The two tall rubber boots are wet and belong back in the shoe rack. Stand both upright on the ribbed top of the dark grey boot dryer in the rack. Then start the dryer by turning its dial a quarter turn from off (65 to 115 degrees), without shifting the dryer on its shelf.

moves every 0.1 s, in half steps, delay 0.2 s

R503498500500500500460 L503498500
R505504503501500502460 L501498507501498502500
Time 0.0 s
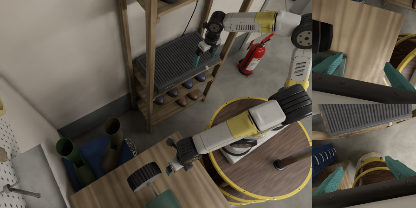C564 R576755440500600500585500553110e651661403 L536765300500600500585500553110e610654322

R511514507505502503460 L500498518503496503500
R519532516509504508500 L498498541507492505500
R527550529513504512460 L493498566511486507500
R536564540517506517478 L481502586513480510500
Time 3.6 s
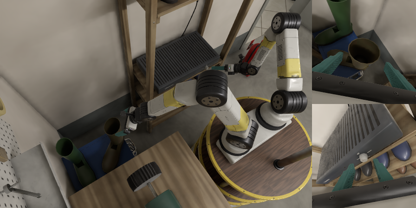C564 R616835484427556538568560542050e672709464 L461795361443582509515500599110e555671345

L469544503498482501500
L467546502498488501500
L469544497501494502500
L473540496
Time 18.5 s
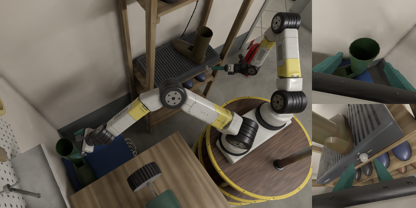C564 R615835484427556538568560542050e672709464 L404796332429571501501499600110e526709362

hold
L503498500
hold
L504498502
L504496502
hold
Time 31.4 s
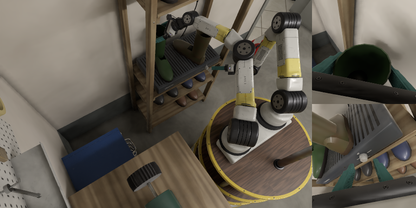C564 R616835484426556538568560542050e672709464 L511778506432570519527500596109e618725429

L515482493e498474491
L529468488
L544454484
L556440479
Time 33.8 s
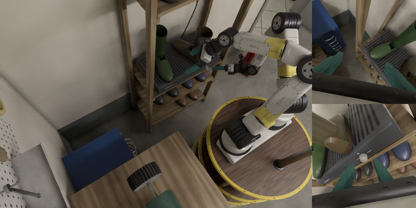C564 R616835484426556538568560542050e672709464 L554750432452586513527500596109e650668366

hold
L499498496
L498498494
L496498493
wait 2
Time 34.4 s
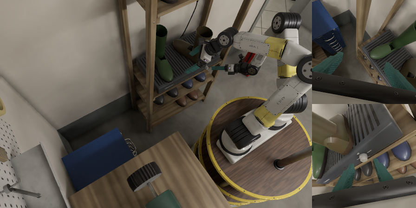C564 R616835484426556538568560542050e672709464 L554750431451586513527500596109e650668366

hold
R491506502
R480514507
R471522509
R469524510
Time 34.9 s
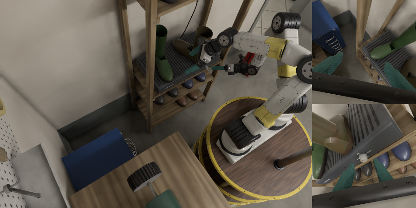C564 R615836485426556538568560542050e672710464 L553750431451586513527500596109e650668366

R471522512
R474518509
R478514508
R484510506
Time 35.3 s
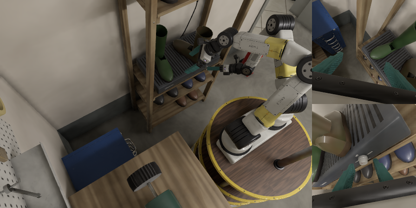C564 R609841488426556538568560542050e667715466 L553750431451586513527500596109e650668365

R491504502
R497500500
hold
R500498497500500500460
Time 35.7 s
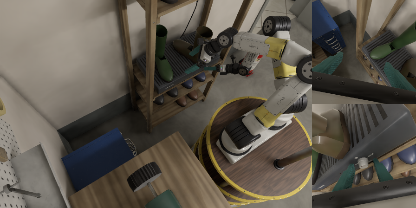C564 R605843489426556538568560542050e665718467 L553750431451586513527500596109e650668365

R500498497500500500460
R500498497500500500460
hold
R499498498500500500460
R499498498500500500473e492502499
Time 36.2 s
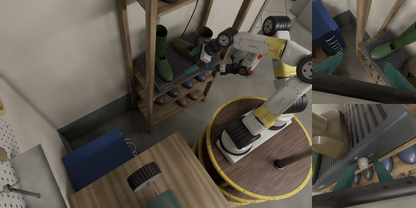C564 R605843489426556538568560542049e665718467 L553750431451586513527500596109e650668365

R499500498
L499500498
hold
hold
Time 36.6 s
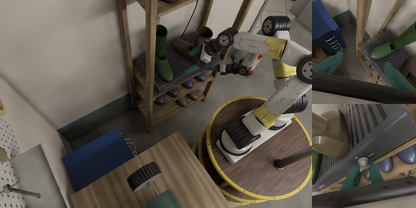C564 R605843489426556538568560542026e664717467 L553750431451586513527500596109e650668366

hold
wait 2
R497500500497500505500
R497500500492500512500
R496500498487502519500
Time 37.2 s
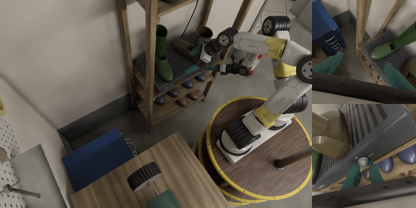C564 R605843489426556538568560543025e664717467 L553750431451586513527500596109e650668366

R496500498484502524500
R496500498481500530500
R496500498479500531500
R496500498479502531500
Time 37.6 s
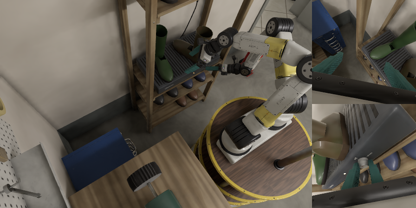C564 R605843489418547532557574536025e672722469 L553750431452586513527500596109e650668366

R496498498481502530500
R496498498481500530500
R495498497479500531500
R493498498479502531500
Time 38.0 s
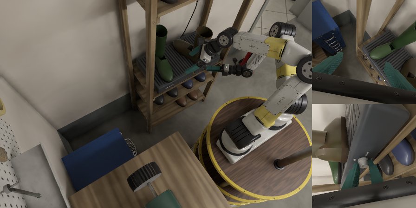C564 R605843489409531527538589524024e682733472 L553750431452586513527500596109e650668366

R493498498479502531500
R493496498480500532500
R493496498482500531500
R493496498481500530500
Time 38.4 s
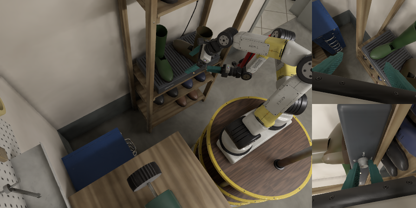C564 R605843489404513524516598510024e689746473 L553750431451586513527500596109e650668366

R494496500479500531500
R494494500479500531500
R494494500480500532500
R494494500480500532500
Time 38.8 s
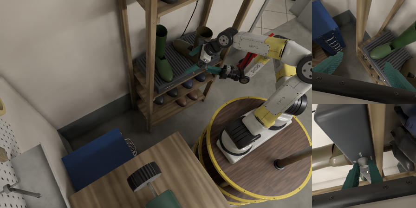C564 R605842489403494523493600496024e693759472 L553750431451586513527500596109e650668366

R494494500480500532500
R494494500479500531500
R494492500479500531500
R494492500482500531500
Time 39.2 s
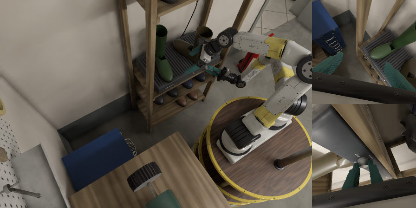C564 R605842489406475525470594482024e694773470 L553750431451586513527500596109e650668366

R494492500480500532500
R494492500480500532500
R496490501480498532500
R496490501482498531500
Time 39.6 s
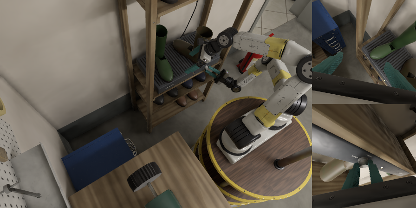C564 R606842489414459530450581469024e694786466 L553750431451586513527500596109e650668366

R496490501483500530500
R496490501487500524500
R496490501490500516500
R496490501495500510500
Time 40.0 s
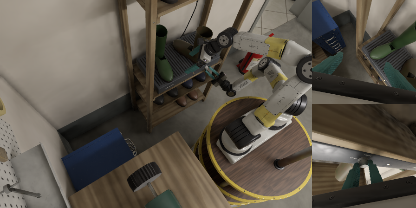C564 R606842489424446536435564460023e692797461 L553750431451586513527500596109e650668366

hold
hold
R496490501500500503517
hold
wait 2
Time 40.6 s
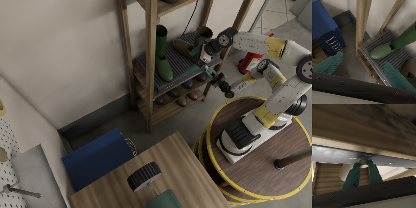C564 R606842489427443539431559458023e691800460 L553750431451586513527500596109e650668366

hold
hold
R505500496
R514508491
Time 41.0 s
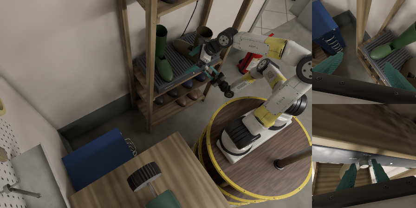C564 R605841489428443539431559458040e691800460 L553750431451586513527500596109e650668366

R522516486500500500540
R531524481500500500540
R540532476502498499540
R549538471502498499529e537536466
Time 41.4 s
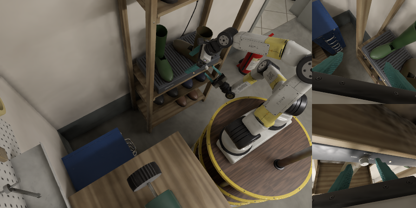C564 R608843488428443539431559458061e692801459 L553750431451586513527500596109e650668366

R548536473500500500500e540538464
R537528479
R521516485
R509506492
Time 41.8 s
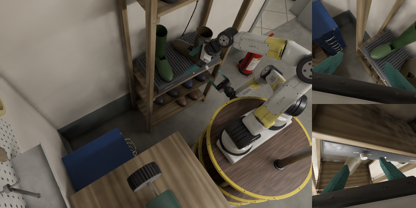C564 R619852482427443538431559457086e699808453 L553750431451586513527500596109e650668366

hold
hold
hold
hold
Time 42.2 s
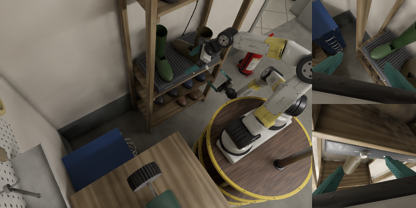C564 R621853481427443538431559457110e700810452 L553750431451586513527500596109e650668366

hold
hold
hold
hold
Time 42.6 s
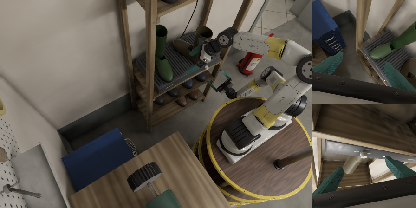C564 R621853481427443538431559457110e700810452 L553750431451586513527500596109e650668366

hold
hold
hold
hold
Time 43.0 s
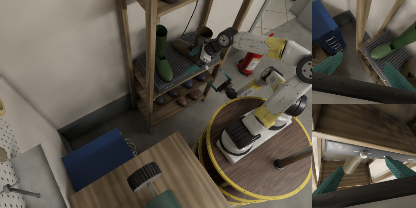C564 R621853481427443538431559457110e700810452 L553750431451586513527500596109e650668366

hold
hold
hold
hold
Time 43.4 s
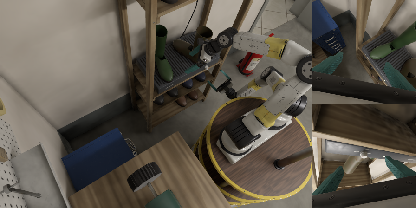C564 R621853481427443538431559457110e700810452 L553750431451586513527500596109e650668366

hold
hold
hold
hold
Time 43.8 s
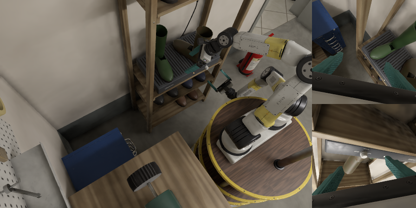C564 R621853481427443538431559457110e700810452 L553750431451586513527500596109e650668366

done
